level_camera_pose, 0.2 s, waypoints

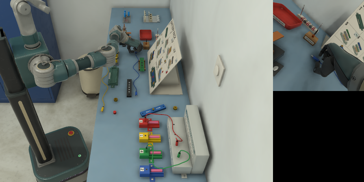R 7 1033 1472, 16 99 2, 98 -16 11, 12, tips 17 28 106, 17 67 108, 6 43 74, -10 41 66, -21 39 59. Base. Camera 1040, 1 69 72, 100 -1 0
R502758618516599502598484511012t500500500i500500500m500500500r500500500l500500500 B500500500

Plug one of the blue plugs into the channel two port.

R502761618516599502598484511012r500501499 B500499500
